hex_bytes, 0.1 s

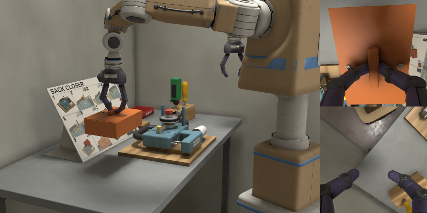R 329 265 1780, 0 100 0, -98 0 -22, 47, tips 0 -32 146, 0 32 147. L -160 324 1341, -1 100 1, -91 -1 41, 9, tips 0 13 145, 0 -12 146. Base. Camera 512, 0 23 97, 100 0 0

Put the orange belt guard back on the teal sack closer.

8008008008008008009FE80080080080080080072C7B9748800800800FFF800800800800800800800800800
